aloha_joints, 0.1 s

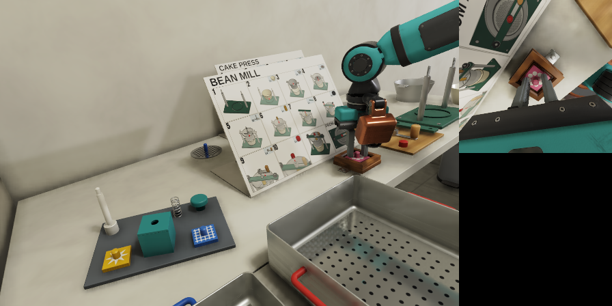R joints 40 -15 127 0 68 -123, 379 -266 35, 0 0 -100, -99 12 0, 24. Camera 712 349 343, 0 -92 -40, -99 5 -11
[0.697, -0.263, 2.223, 0.000, 1.183, -2.147, 0.22]

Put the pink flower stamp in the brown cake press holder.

[0.696, -0.265, 2.220, -0.001, 1.189, -2.147, 0.22]
